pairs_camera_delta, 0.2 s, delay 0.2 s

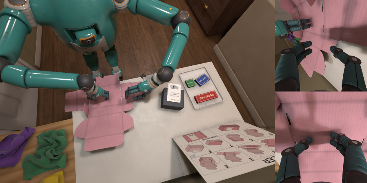R -231 42 767, 1 35 93, 98 -19 6, 48, tips 0 -33 145, 12 32 147, -12 32 147. L -34 31 700, -69 47 56, 71 26 65, 48, tips 0 33 145, 12 -32 147, -12 -32 147. Base. Camera 751, 0 -36 -93

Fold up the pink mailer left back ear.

R: position x=-2 y=+2 z=+10 rotation rx=+0.8 ry=+0.7 rz=-0.3 grip=+4 thumb thumb_x=+0 thumb_y=-2 thumb_z=+2 index index_x=+0 index_y=+0 index_z=+0 middle middle_x=+0 middle_y=+1 middle_z=+0 | L: position x=+4 y=+56 z=+18 rotation rx=-1.7 ry=+0.6 rz=-0.3 grip=-1 thumb thumb_x=+0 thumb_y=+0 thumb_z=+0 index index_x=+0 index_y=+0 index_z=+0 middle middle_x=+0 middle_y=+0 middle_z=+0
